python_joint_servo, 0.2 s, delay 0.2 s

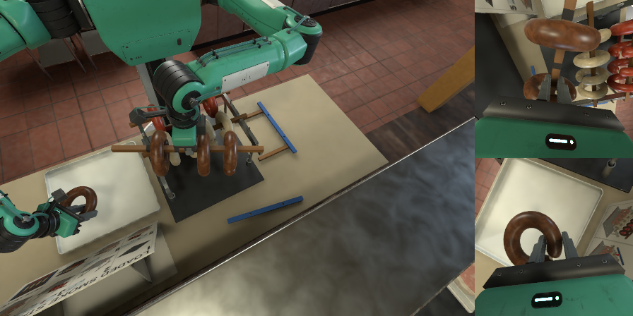R joints 92 63 -119 87 -56 73 65, 518 -403 111, -31 42 -85, 81 59 0, 32. L joints 94 10 -81 87 93 -98 -36, 571 -57 342, 1 -2 -100, -91 41 -2, 13. Torso joints 682. Base. Camera 885 -121 864, -39 27 -88, 45 89 7
right.servo_j([1.607, 1.106, -2.076, 1.522, -0.972, 1.283, 1.126])
right.gripper.move(0.032)
left.servo_j([1.635, 0.178, -1.419, 1.526, 1.620, -1.712, -0.632])
left.gripper.move(0.013)
torso.move(0.682)
base.move(0.000, 0.000, 0.000)

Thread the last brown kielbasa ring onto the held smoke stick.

right.servo_j([1.586, 1.211, -1.978, 1.546, -0.544, 1.312, 1.179])
right.gripper.move(0.000)
left.servo_j([1.640, 0.176, -1.418, 1.523, 1.621, -1.717, -0.633])
left.gripper.move(0.000)
